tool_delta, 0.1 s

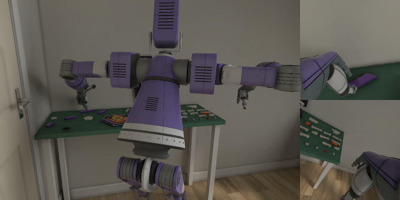R 537 308 1119, 0 100 0, 11 0 99, 72, tips 15 -12 123, 15 106 124, 6 44 74, -10 40 66. L -482 428 1437, 13 99 10, 60 0 -80, 14, tips 15 -26 124, 15 -67 125, 6 -44 75, -10 -40 66. Base. Camera 469, 0 25 97, 100 -1 0

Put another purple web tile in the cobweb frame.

R500500500500500500499t500500500i500500500m500500500r500500500 L507501514500501500501t500500501i500500500m500500500r500500499 B500500500
